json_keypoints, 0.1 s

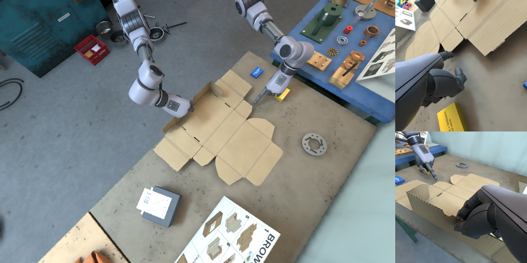R 603 -13 115, -35 31 -88, 68 73 -1, 0, tips 15 42 124, 21 54 125, 5 52 126, -12 42 56, -28 39 51. L 579 389 24, -10 12 -99, -57 80 16, 0, tips 33 -78 95, 30 -144 97, 5 -40 64, -11 -38 59, -27 -35 56. Base. Camera 994 -25 802, -35 3 -93, 22 97 -5
{"right": {"points": [645.0, -50.2, 220.8, 596.3, -19.9, 114.9, 610.0, -5.3, 114.7], "thumb": [15.0, 41.7, 124.2], "index": [21.1, 54.4, 125.0], "middle": [5.0, 51.5, 125.8], "ring": [-11.7, 42.0, 56.2], "little": [-27.5, 39.3, 51.3]}, "left": {"points": [591.2, 374.7, 142.5, 573.3, 397.4, 25.6, 584.8, 381.4, 22.4], "thumb": [33.0, -78.2, 94.8], "index": [30.3, -143.6, 96.7], "middle": [5.0, -40.1, 64.1], "ring": [-11.2, -37.7, 58.6], "little": [-26.6, -35.1, 55.7]}, "base": [0.0, 0.0, 0.000]}

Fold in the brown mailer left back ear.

{"right": {"points": [645.8, -51.5, 231.3, 596.6, -21.4, 125.6, 610.3, -6.7, 125.3], "thumb": [20.9, 80.6, 101.6], "index": [19.0, 34.9, 115.4], "middle": [5.0, 30.9, 113.0], "ring": [-11.5, 41.2, 56.7], "little": [-27.3, 39.3, 51.2]}, "left": {"points": [602.7, 352.2, 124.8, 585.6, 375.7, 8.0, 597.1, 359.6, 4.8], "index": [30.3, -143.5, 96.8], "middle": [5.0, -40.1, 64.7], "ring": [-11.1, -37.7, 58.5], "little": [-26.5, -35.1, 56.3]}, "base": [0.0, -0.2, 0.000]}
